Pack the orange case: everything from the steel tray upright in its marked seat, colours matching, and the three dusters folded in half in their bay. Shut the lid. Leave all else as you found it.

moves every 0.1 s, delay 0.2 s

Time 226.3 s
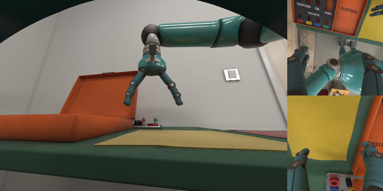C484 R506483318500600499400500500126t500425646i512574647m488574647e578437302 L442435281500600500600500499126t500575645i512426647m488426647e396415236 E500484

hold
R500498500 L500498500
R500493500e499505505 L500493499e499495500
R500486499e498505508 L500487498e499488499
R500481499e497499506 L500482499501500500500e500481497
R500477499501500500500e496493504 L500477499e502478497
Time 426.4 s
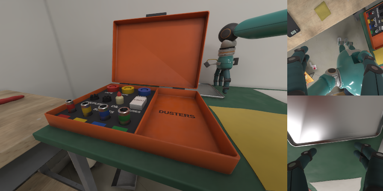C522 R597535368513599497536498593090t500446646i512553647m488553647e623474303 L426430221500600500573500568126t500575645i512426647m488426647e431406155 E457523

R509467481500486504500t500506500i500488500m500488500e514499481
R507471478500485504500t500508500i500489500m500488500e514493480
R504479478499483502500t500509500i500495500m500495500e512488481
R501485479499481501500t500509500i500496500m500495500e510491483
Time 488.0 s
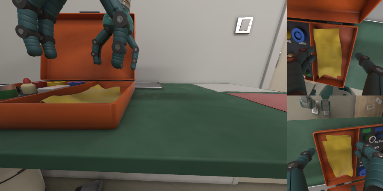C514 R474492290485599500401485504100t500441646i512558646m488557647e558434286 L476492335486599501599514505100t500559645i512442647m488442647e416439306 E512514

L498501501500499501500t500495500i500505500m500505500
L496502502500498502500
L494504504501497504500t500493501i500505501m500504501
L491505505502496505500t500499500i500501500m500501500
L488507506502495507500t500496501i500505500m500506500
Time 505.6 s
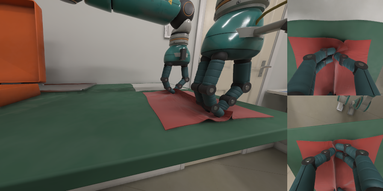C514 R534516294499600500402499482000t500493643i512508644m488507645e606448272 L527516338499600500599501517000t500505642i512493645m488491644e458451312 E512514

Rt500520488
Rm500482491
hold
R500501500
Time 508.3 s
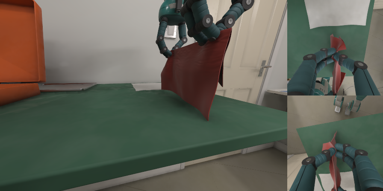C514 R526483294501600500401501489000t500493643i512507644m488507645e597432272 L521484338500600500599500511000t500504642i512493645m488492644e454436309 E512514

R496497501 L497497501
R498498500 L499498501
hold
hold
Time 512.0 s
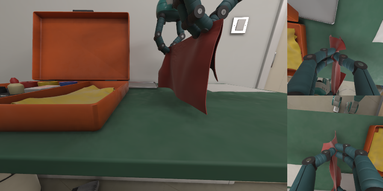C514 R524481294501600500400501490000t500493643i512507644m488507645e595431273 L520481338501600500600499510000t500504642i512494645m488492644e453435308 E512514

hold
hold
hold
hold
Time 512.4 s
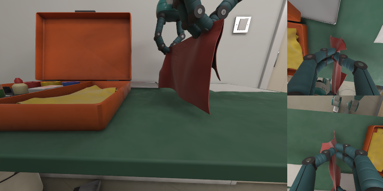C514 R524481294501600500400501490000t500493643i512507644m488507645e594431273 L520482338500600500600500510000t500504642i512494645m488492644e452435308 E512514

hold
hold
hold
hold
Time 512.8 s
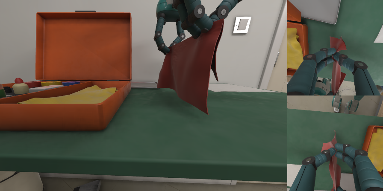C514 R524481294501600500400501490000t500493643i512507644m488507645e594431273 L520481338500600500600500510000t500504642i512494645m488492644e453435308 E512514

L500500500
hold
hold
hold
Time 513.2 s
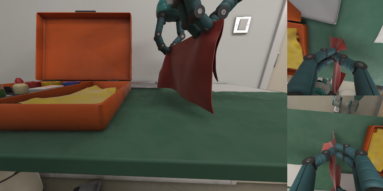C514 R524481294501600500400501490000t500493643i512507644m488507645e594431273 L520481338500600500600500510000t500504642i512494645m488492644e453435308 E512514

hold
hold
hold
hold
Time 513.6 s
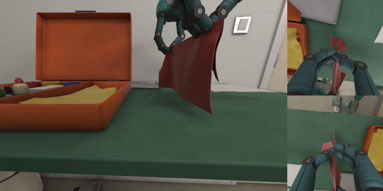C514 R524481294501600500400501490000t500493643i512507644m488507645e594431273 L520481338500600500600500510000t500504642i512494645m488492644e453435308 E512514

hold
hold
hold
hold
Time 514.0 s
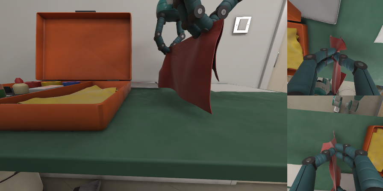C514 R524481294501600500400501490000t500493643i512507644m488507645e594431273 L520481338500600500600500510000t500504642i512494645m488492644e453435308 E512514

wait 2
R498501500 L499501500
R496502500 L497502500
R494504499500501500500 L494503500500501500500
R491505499 L492505499
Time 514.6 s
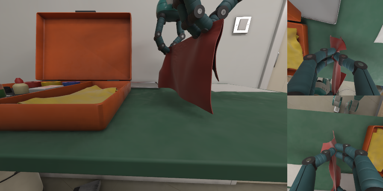C514 R523481294501600500400501490000t500493643i512507644m488506645e594431273 L520482338500600500600500510000t500504642i512494645m488492644e452435308 E512514

R488506498500502500500 L489507498500502500500
R485508498 L487508499
R483509498500502500500 L486508499500502500500
R482510498500502501500 L484509499500502500500
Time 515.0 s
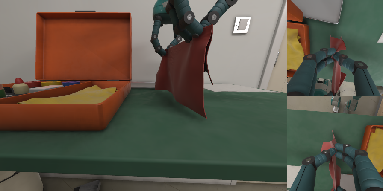C514 R520483294501600500400501492000t500493643i512507644m488506645e591431275 L516484338500600500600500508000t500504642i512494645m488492644e448436309 E512514

R482509498500502501500 L484509498500502500500
R482509498500502500500 L484509498499502500500
R481509498500502500500 L484509498499502500500
R481508499500502501500e484500506 L483508499500502500500
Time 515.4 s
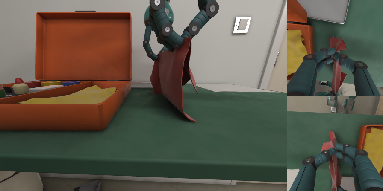C514 R512487293500600500400500495000t500493643i512507644m488506645e585432279 L510488337500600500600500505000t500504642i512494645m488492644e441437310 E512514

R481508499500502501500e482498505 L482507499500502500500
R481507498501502500500 L482507499
R481507499 L482507499500501500500
R480506499 L482506500
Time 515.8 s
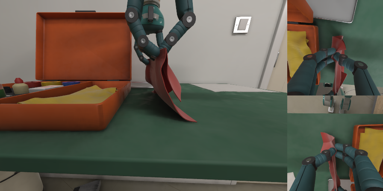C514 R504491293500600500400500498000t500493643i512507644m488506645e578432282 L503491336500600500600500502000t500504642i512494645m488493644e433439310 E512514

R480506499 L481505500
R480505499 L480505500
R480504499 L480504500
R480504500 L480504500
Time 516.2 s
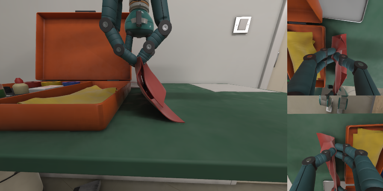C514 R495494292500600500400500499000t500493643i512507644m488506645e569433284 L495494336501600500600499501000t500504642i512494645m488492644e425440309 E512514

R480504500 L480504500
R480504500 L480504500
R479503500e479500501 L480504500
R479503500e479499500 L480504501
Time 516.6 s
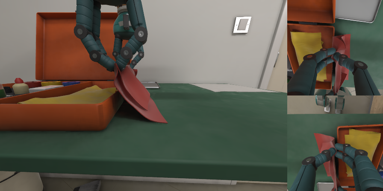C514 R487496292500600500400500499000t500493643i512507644m488506645e561434286 L486496336501600500600499501000t500504642i512494645m488492644e417442307 E512514

R480503500e481501500 L480503501
R480504500e482503500 L480504500
R480504500e481503500 L480504500e485499492
R479503500e480503499 L479503501
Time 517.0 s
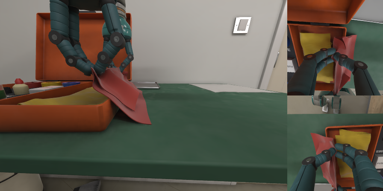C514 R478497292500600500400500499000t500493643i512507644m488506645e552434286 L477498336501600500600499501000t500504642i512494645m488493644e409443305 E512514

R480504500e480504499 L480503501
R480505500e480504498 L479505501
R480503501 L480502501
R481503500 L481504500
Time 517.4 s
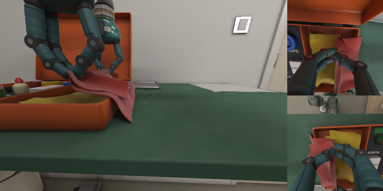C514 R469499292500600500400500499000t500493643i512507644m488506645e543436286 L468499336500600500600500501000t500504642i512494645m488493644e402443301 E512514

R482502500 L483502501
R484503500 L484503501
R486502500 L486503501
R487502500 L487502500
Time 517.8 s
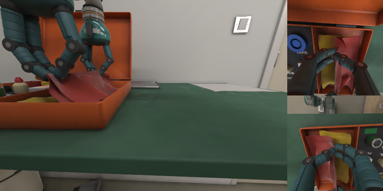C514 R461500292500600500400500499000t500493643i512507644m488506645e535437284 L460500336500600501600500501000t500504642i512494645m488493644e396444298 E512514

R489502500 L489501500
R490502500 L490501500
R492501500 L492502501
R494501500 L494502501
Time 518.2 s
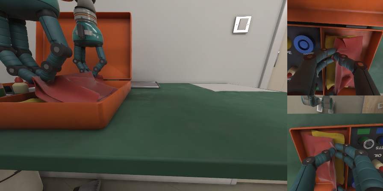C514 R455501292500600500400500499000t500493643i512507644m488506645e529439283 L454501336500600501600500501000t500504642i512494645m488493644e392444295 E512514

R496501500 L496501500
R497501500 L498500500
L499500500
hold
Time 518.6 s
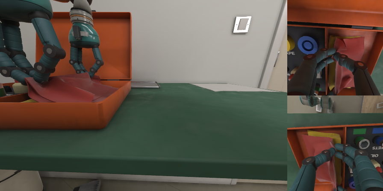C514 R452501293500600500400500499000t500493643i512507644m488506645e526440282 L451502336500600500600500501000t500504642i512494645m488493644e390445293 E512514

hold
R501500500
R502501500 L502501501
R504503500 L504503501
R506504500 L505504500
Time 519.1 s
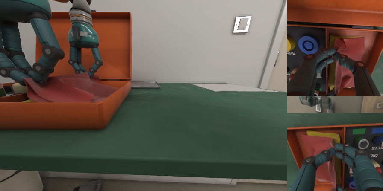C514 R452501293500600500400500499000t500493643i512507644m488506645e526440282 L451502336500600500600500501000t500504642i512494645m488493644e390445293 E512514

R507504500e507498502 L505505500
R507505500e507498502 L506505500
R506504500 L505504500
R505504499 L504504500
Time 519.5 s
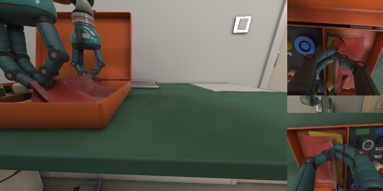C514 R454503293500600500400500498000t500493643i512507644m488506645e528440283 L453503336500600500600500501000t500504642i512494645m488493644e391445294 E512514

R504503500 L503503500
hold
R501500500
hold
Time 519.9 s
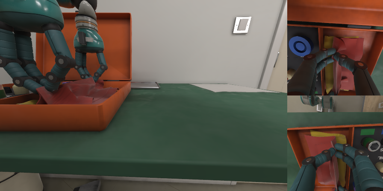C514 R456505293500600500400500499000t500493643i512507644m488506645e530440284 L455505336500600500600500501000t500504642i512494645m488493644e392446296 E512514

hold
R499500500
R498500500 L499500501
R496499500 L497500501
R495498500 L496499500
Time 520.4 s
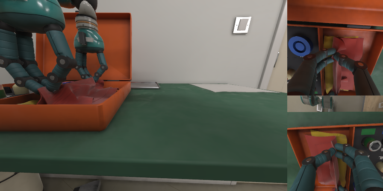C514 R456505293500600500400500499000t500493643i512507644m488506645e530441284 L455505336500600500600500501000t500504642i512494645m488493644e392446296 E512514

R495498499 L496499500
R495498499 L496499500
R496499500 L497499500
R497499500 L498499500
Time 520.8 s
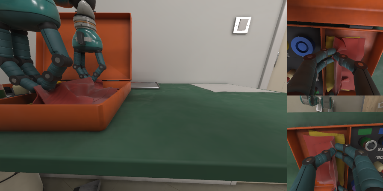C514 R455504293500600500400500499000t500493643i512507644m488506645e529441283 L454505337500600500600500501000t500504642i512494645m488493644e392446295 E512514

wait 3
Rt500517491i500489495m500485493 Lt500484491i500514493m500511494
Rt500505497i500498499m500496498 Lt500497497i500503497m500502498
Rt500491502i500509502m500509501 Lt500511502i500491501m500491501
Rt500486502i500513502m500514501 Lt500517503i500487502m500488502
